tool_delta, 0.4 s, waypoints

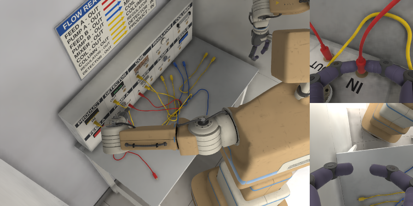R 366 1159 883, 14 98 -15, -73 0 -68, 22, tips 0 -20 130, 0 19 130. L -269 1354 709, -7 80 59, -54 47 -70, 7, tips 0 12 130, 0 -12 131. Base. Camera 1390, -7 86 50, 100 9 0

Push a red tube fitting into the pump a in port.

R500500500500500500501t500500500i500501500 L487499504500499500493t500479484i500531474 B500500500
